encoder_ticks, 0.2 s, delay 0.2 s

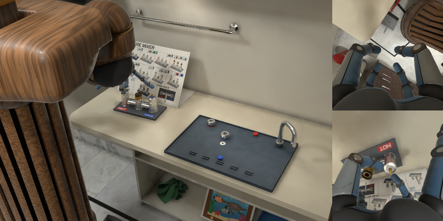R joints -54 65 72 49 -60 -85 -12, 758 162 109, 0 0 -100, 94 34 0, 36, tips 0 -28 163, 147 0 157, 0 28 163, -145 0 159. L joints 76 77 -96 142 77 -97 140, 437 300 275, 0 0 -100, -26 -96 0, 60, tips 0 40 179, 39 0 179, 0 -40 179, -40 0 179. Torso joints 409. Base. Camera -692 -786 1067, 75 37 -54, 40 -91 -6
1430,2783,2873,2610,1369,1077,1909,36,0,-28,163,147,0,157,0,28,163,-145,0,159,2914,2922,958,3662,2922,945,3644,60,0,40,179,39,0,179,0,-40,179,-40,0,179,409,0,0,2048

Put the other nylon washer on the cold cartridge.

1356,2735,2911,2833,1398,1014,1721,37,0,-28,163,145,0,158,0,28,163,-146,0,158,2914,2922,959,3662,2922,945,3645,60,0,40,179,40,0,179,0,-40,179,-40,0,179,409,0,0,2048
